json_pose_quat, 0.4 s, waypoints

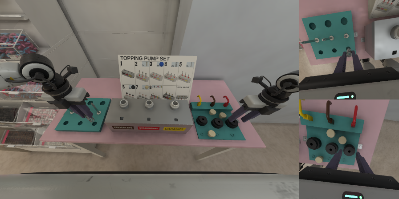R 383 -457 45, 0 0 -100, -3 -100 0, 56. L 378 299 96, 1 0 -100, -2 -100 0, 22. Base. Head 0 52. Camera 145 0 515, 61 0 -79, 0 -100 0
{"right": {"position": [0.383, -0.457, 0.045], "rotation": [0.001, -1.000, 0.017, 0.001], "gripper": 0.056}, "left": {"position": [0.378, 0.299, 0.096], "rotation": [0.002, 1.000, -0.011, 0.003], "gripper": 0.022}, "base": [0.000, 0.000, 0.000], "head": [0.001, 0.909]}

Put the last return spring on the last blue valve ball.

{"right": {"position": [0.383, -0.457, 0.044]}, "left": {"position": [0.397, 0.240, 0.185], "rotation": [0.001, 1.000, -0.011, 0.001], "gripper": 0.016}, "head": [0.002, 0.909]}
